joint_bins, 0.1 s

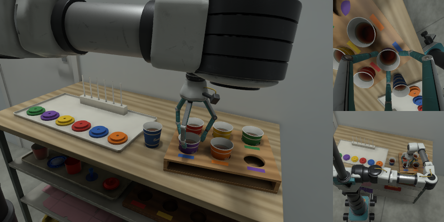R joints 82 102 -91 109 -92 79 78, 321 -516 90, 0 0 -100, -32 95 0, 71, tips 0 -41 199, 37 21 199, -37 21 199. Torso joints 374. Base. Camera -289 -568 478, 88 19 -43, 23 -97 5

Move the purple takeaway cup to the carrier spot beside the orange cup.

128 128 128 128 128 128 128 93 128 130 128 126 127 128 130 127 128 128 128 128 128
